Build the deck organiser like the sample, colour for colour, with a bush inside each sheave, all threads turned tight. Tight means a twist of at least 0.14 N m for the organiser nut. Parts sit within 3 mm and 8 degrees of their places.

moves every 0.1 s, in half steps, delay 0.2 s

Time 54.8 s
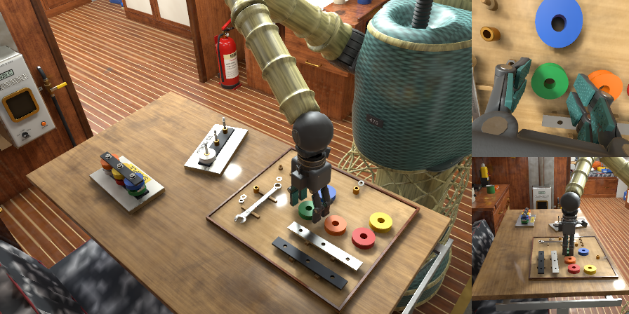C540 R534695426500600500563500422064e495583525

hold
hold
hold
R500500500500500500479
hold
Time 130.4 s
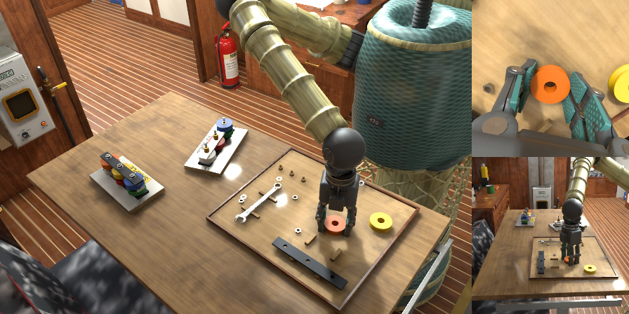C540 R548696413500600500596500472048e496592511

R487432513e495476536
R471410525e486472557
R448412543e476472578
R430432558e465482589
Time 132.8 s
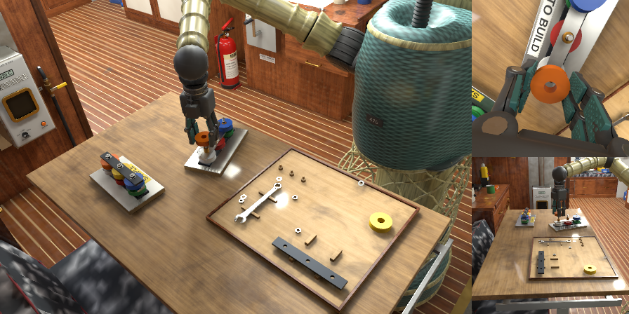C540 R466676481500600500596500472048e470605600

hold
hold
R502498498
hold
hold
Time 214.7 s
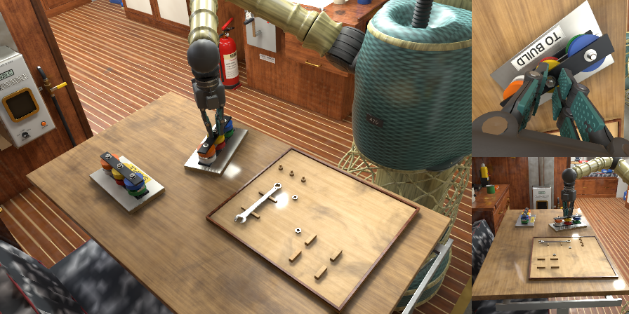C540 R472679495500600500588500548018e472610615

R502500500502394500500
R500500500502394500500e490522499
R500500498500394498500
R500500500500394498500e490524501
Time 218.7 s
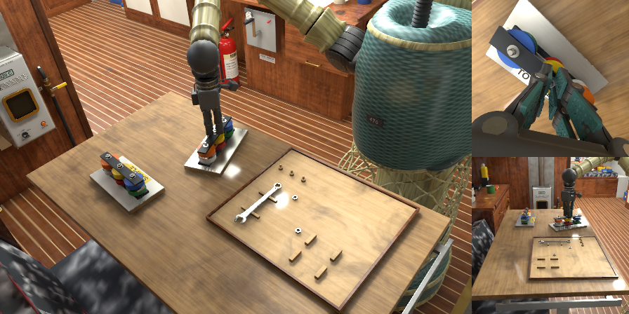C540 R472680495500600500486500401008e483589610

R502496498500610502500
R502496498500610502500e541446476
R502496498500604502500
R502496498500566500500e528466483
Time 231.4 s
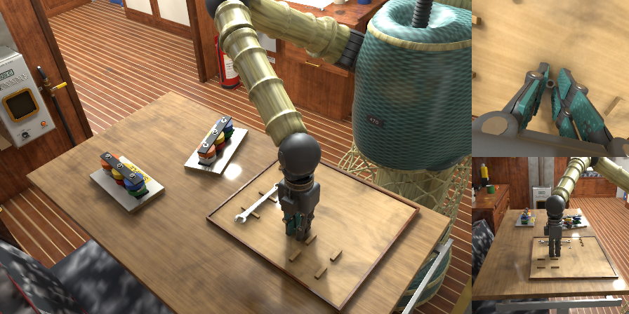C540 R526696411500600500579499439008e489595517

R500476500500500500497
R498452504500498500500
R491424511500492502500e501476532
R477408526500482500500e489478551
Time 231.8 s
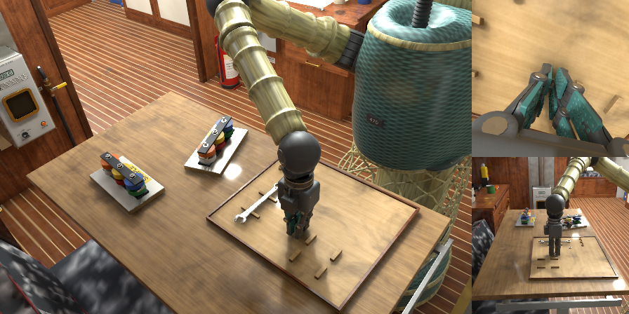C540 R526693411501600500579499439008e490593519

R459416548502466500500e473488572
R441438569502452500500e458502586
R427470585502440500500e444522599
R419490595502434498500e439536607
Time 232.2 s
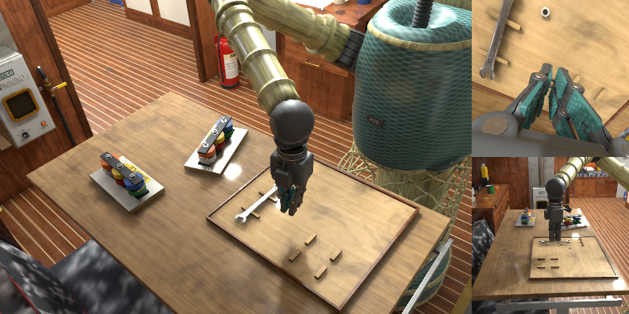C540 R519675418500600500589500455008e484590533

R416502596502432498500e441544609
R416502596502432500500e449544610
R416502596502432500500e457546608
R416502596502430500500e463550609
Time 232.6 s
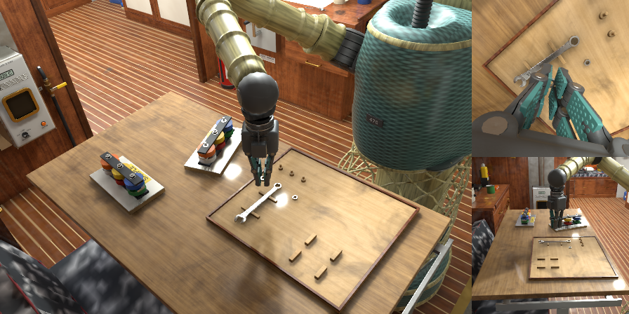C540 R502672439500600499600500503008e472599557

R416502596502430500500e470550608
R416500596502432500500e476550606
R418500597502432500500e482552603
R423504589502436500500e489548593
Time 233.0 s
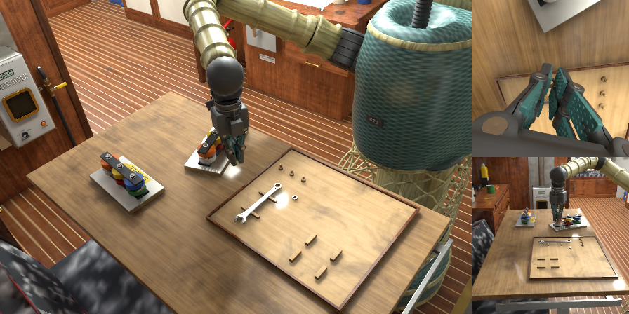C540 R484672459500600499586500552008e465610581

R435506574502446500500e496536580
R452508556502460500500e499528556
R473514534502476502500e497524530
R487518515502488502500e497516514
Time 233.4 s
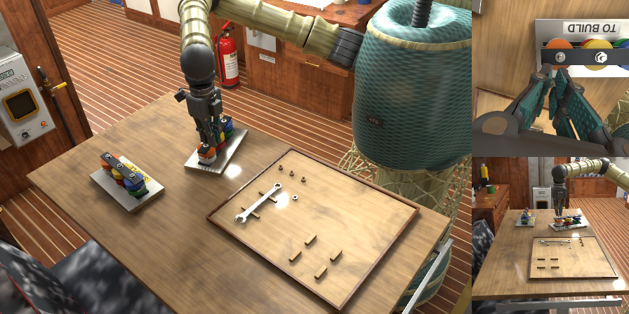C540 R468673477501600499556500583008e464618599

R496512504e498508504
hold
hold
hold
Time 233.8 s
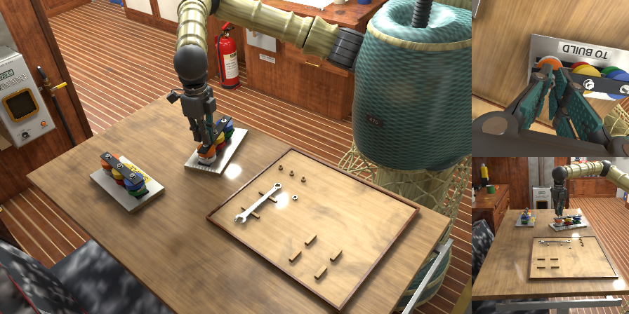C540 R465676481500600500549500587008e464621601

hold
R502502498
R502504498
R502506498
R500508498
R500508500
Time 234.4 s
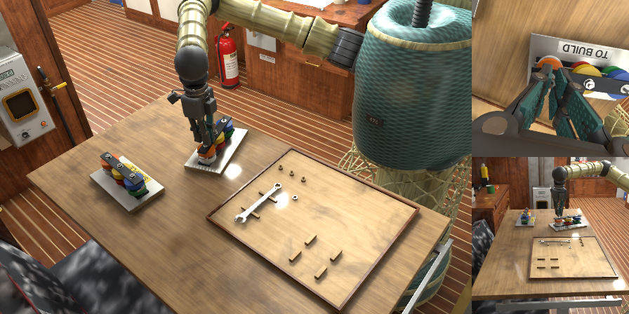C540 R466676480500600500549500587008e463621600

R500506500
R502508500
hold
R500502500
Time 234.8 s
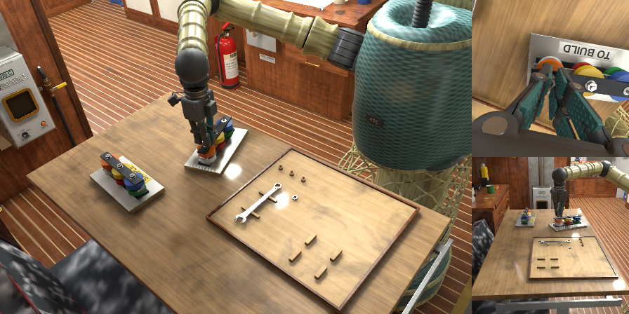C540 R466678480500600500549500587008e463621600

hold
hold
R500500498500528500500
R500502498500558500500
R500502498500580500500e506484501
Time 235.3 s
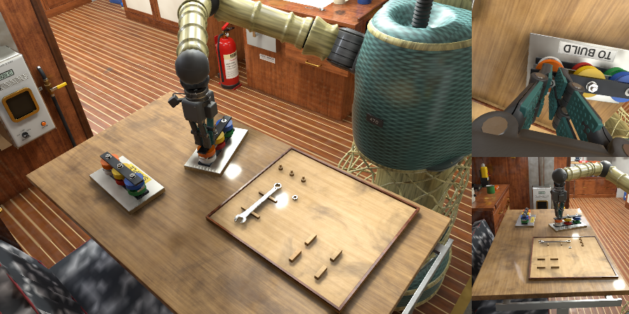C540 R466679480500600500551500586008e463621600

R500502500498594500500
R500500500498602500500e508482501
R500500500500604500500e506484499
R500500498500604500500
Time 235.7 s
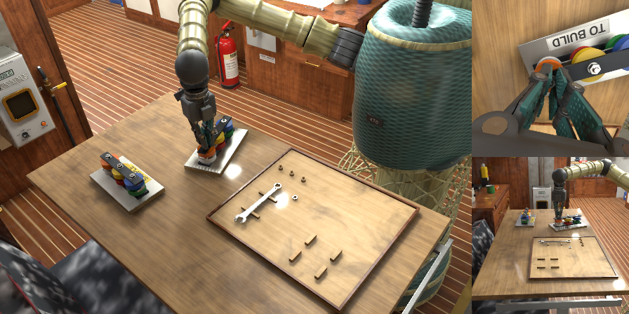C540 R466679480500600500592500540008e465617601

R500500500500602502500e508478497
R498500500500602502500
R498500500500602500500e510478497
R498500500500602500500
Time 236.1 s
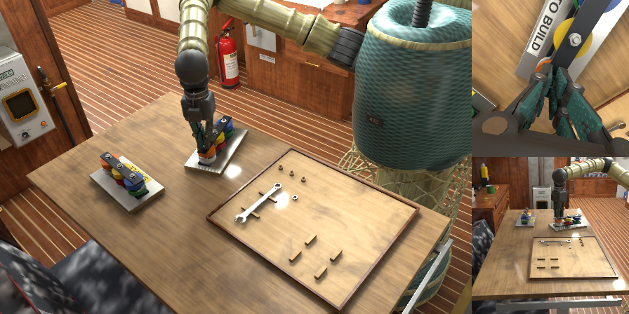C540 R466679480500600500593500464008e467612600

R498500500500602500500e512476497
R498500500500604502500e510476497
R498500500500606502500
R498500500500608502500e515470495
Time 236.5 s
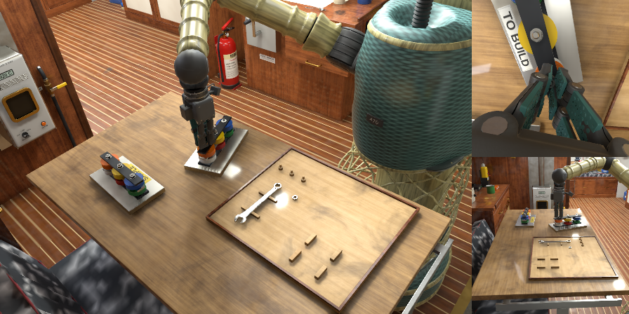C540 R466679480500600500542500409008e469607600

R498500500500608502500
R498500500500608502500e519466494
R498500500500608502500
R498500500500606502500e519466492
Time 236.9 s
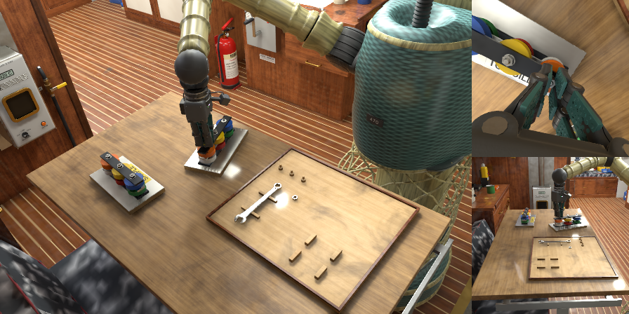C540 R466679480500600500463500407008e473600598

R500500500500608502500
R498500502500584500500e519470492
R498500502500540500500
R500500502500510502500
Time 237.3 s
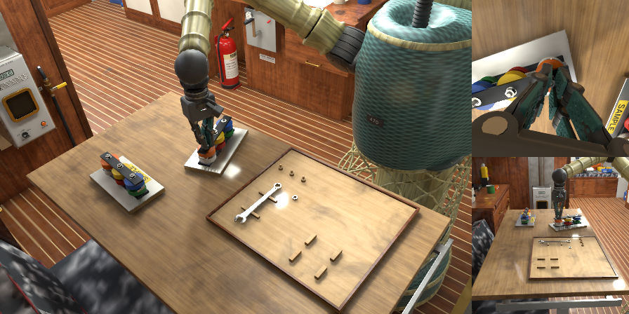C540 R466679480500600500408500460008e477592597

hold
hold
R500500500500500500500
hold
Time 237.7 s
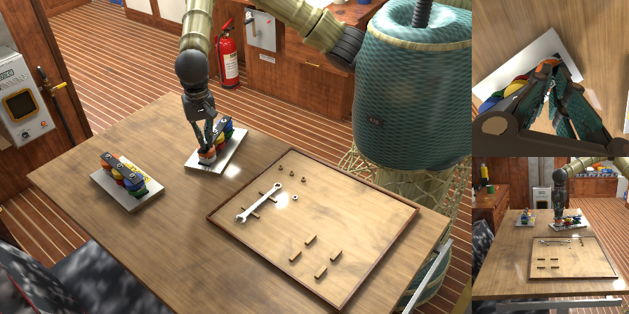C540 R466679480500600499405500470008e478592597

hold
hold
R500500500500500500500
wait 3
R500500500502474500510
R500500500502448500500e490516503
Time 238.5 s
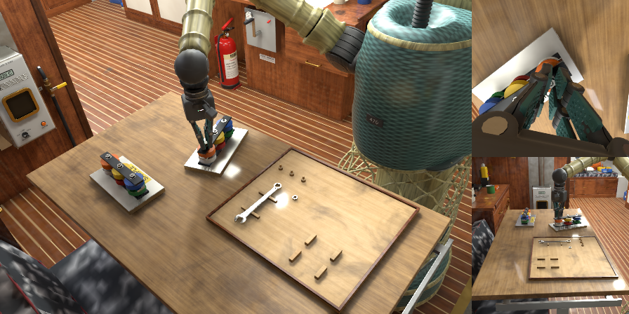C540 R466679480500600499404500471008e478592597

R500500500502424500500e481530508
R500500500500404500500
R500500500500396500500e479536510
R502500500500394500500
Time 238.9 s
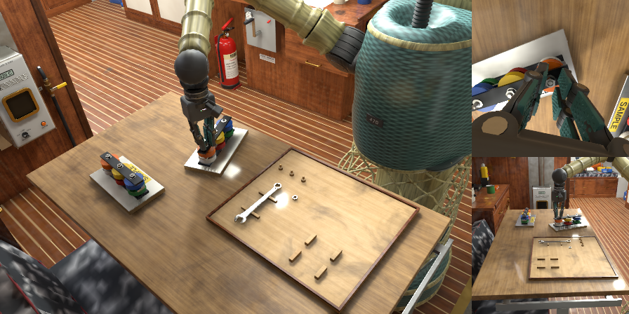C540 R466679480500600500426500433018e475597598

R500500500500396500500e483534508
R500500498500396500500
R500500498502396500500e484532502
R500498500502396500500
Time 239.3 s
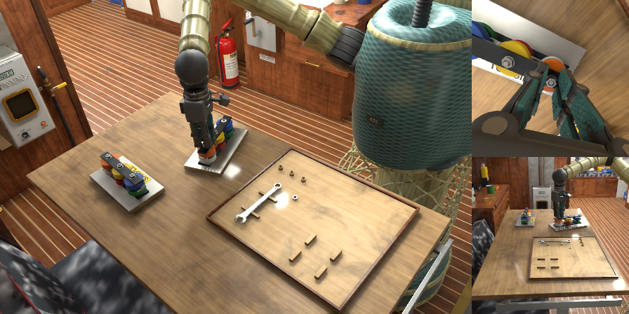C540 R466679481500600500496500400018e471604599

R502500500500396498500e486530503
R502500498500396498500
R500502500500396500500e488528501
R500500500500398500500
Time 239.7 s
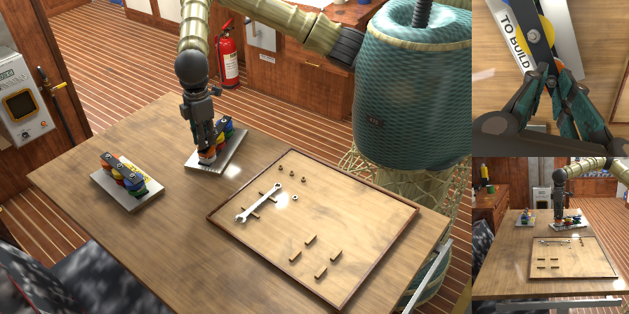C540 R466679481500600500567500426018e468610600

R502500500500398500500e490526501
R502500498500396500500
R502500498500396500500e490524499
R502498500500396500500
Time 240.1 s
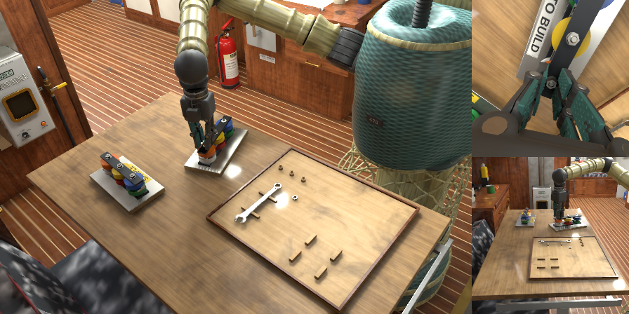C540 R466679481500600500600500495018e466615601

R500500502502396500500e490524499
R500500500502396500500
R500502498500396500500e492522499
R502500498500396498500
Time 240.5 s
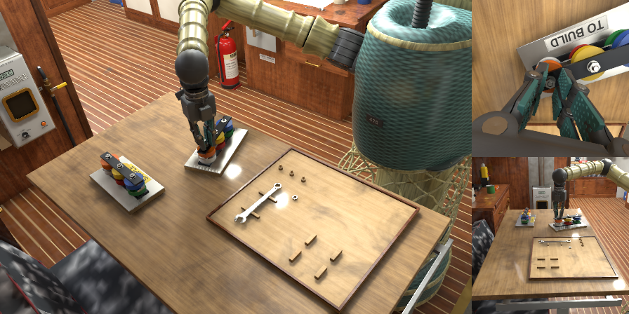C540 R465679481500600500574500567018e464620601

R502500500500396498500e492522499
R500498500500398500500
R500500500500396500500e494518499
R502498498500396500500
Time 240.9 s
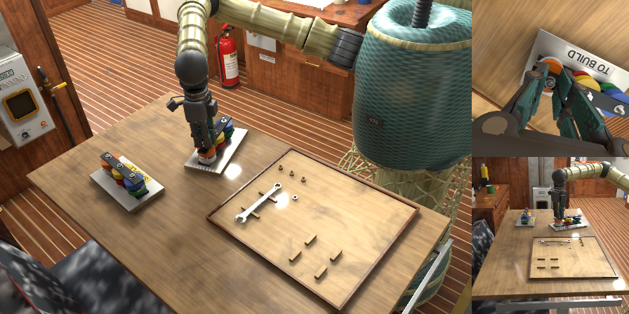C540 R465679481500600500506500600018e462624601

R502500498500396500500e494518499
R502500500500396500500
R500500502500396500500e494520499
R500500500500396498500
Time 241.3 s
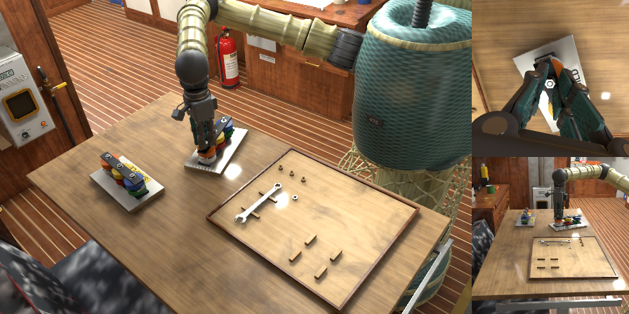C540 R466679480500600500433500575018e461628601

R500500500500420498500
R500500500500462500500
hold
hold
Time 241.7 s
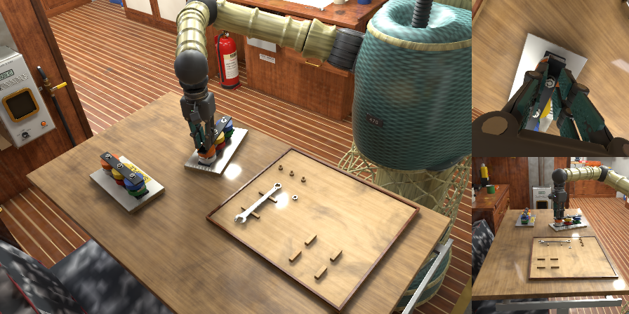C540 R465679481500600500402501520018e461630601

R502498498500528500482e500500500
R502498498500558500500
R502498498500580500500e502492498
R500498500500596500500
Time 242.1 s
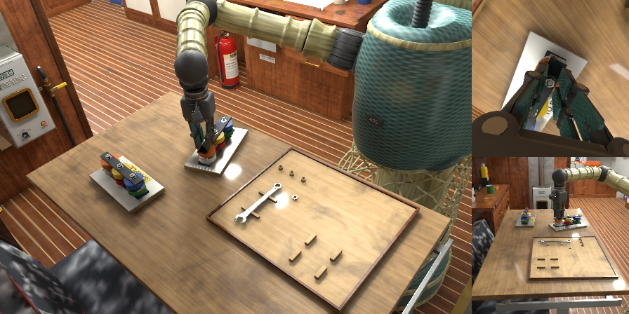C540 R466679481500600499405501532009e461629600

R500498498500602502500e504484496
R500498498502602502500
R500498498500602500500
R500498498500604500500e506482501
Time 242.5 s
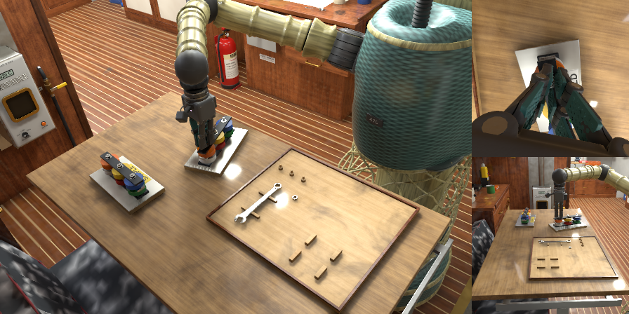C540 R466679480500600500449500586006e462626600

R500496498500604502500
R500496498500602502500e506484501
R500496498500602502500
R500496498500602502500e506482501
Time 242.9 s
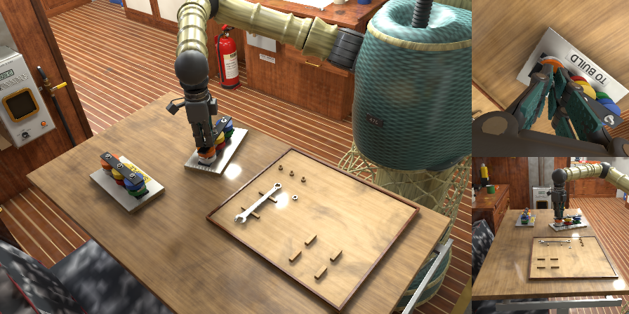C540 R466679480500600500524500597006e463622600

R500496498500604502500
R500496498500602502500e508478499
R500496498500602502500
R500496498500604502500e508478497
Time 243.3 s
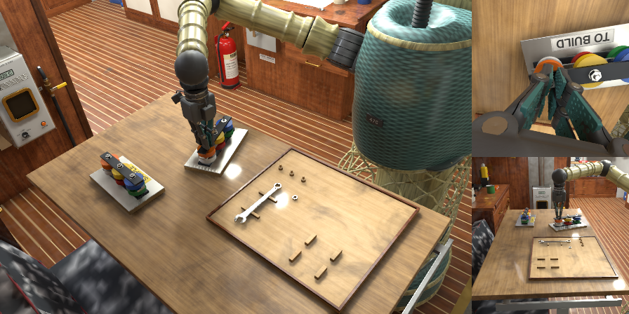C540 R466679480500600500585500553006e464618600

R500496498500604502500
R500496498500602502500e510476499
R500496498500602502500
R500496498500604502500e512472499
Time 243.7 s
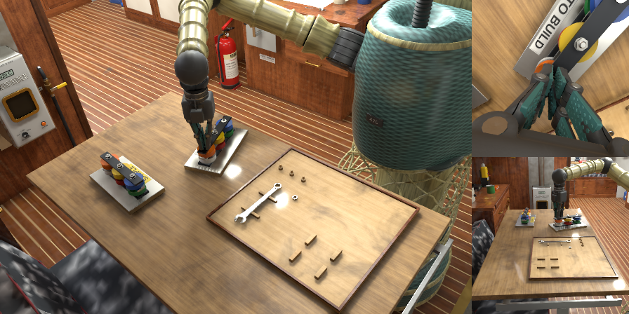C540 R466679480501600500598500478006e466613600

R500496498500604502500
R500496498500602502500e512474497
R500496498500604502500
R500496498500608502500e515470495
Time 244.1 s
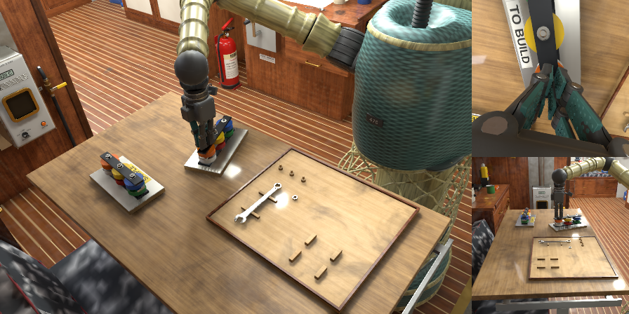C540 R466679480501600500554500416006e469608600

R500496498500608502500
R500496498500608502500e517468494
R500496498500608502500
R500496498500608502500e519464492
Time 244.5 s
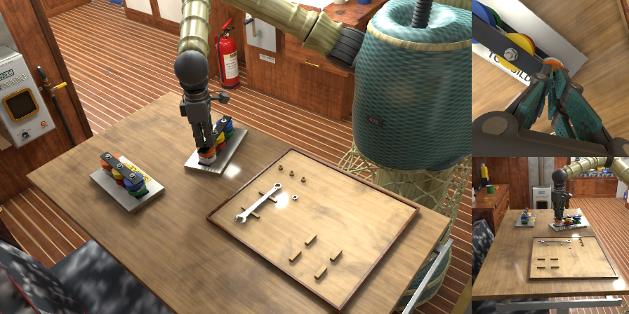C540 R466680480501600500477500403006e472601599

R500496498500608502500
R500496498500604502500e523460488
R500496498502572502500
hold
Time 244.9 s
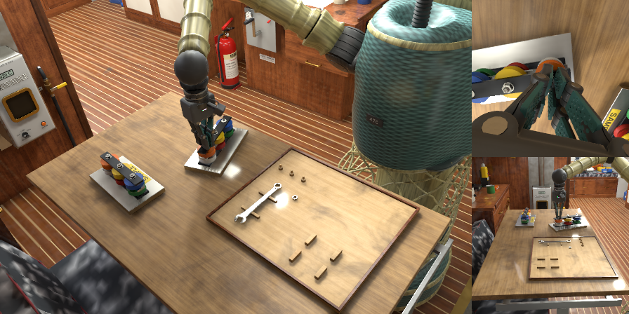C540 R466680480501600500414500449006e477593597

R500496498500506502500
hold
hold
R500496498500476502512e494510503
